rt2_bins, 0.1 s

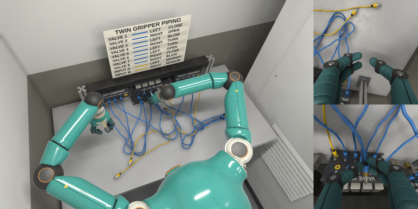R 571 -149 137, 51 -3 -86, 3 100 -1, 6, tips 0 -12 145, 12 10 147, -12 12 147. L 504 175 201, 1 1 -100, 0 100 1, 15, tips 0 17 146, 12 -16 146, -12 -15 147. Base. Camera -43 247 1128, 48 -32 -82, -53 -85 2

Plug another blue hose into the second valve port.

0 134 136 125 127 130 130 255 128 128 128 128 128 128 128 128 128 128 128 128 128 128 128 224 128 128 128 128 128 128 128 128 128 128 128 128
